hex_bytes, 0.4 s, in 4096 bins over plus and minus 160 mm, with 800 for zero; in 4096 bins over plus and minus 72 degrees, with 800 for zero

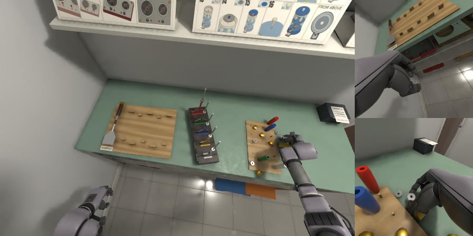R 655 816 260, -18 90 40, 95 6 30, 7, tips 14 30 123, 22 60 126, 5 44 65, -12 41 57, -27 39 53. L -339 778 -64, 3 98 -21, 7 -21 -98, 26, tips 15 -26 124, 22 -68 126, 5 -68 126, -11 -40 66, -27 -38 59. Base. Camera 851, 0 90 44, 100 0 0

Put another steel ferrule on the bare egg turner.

9824AD63383E7FB785FFF8097E88067FE82380C80080D7FF7FE8197F67FE80A7EB800800800800800800B8D800800800800800800800800800800800800800800800800800800
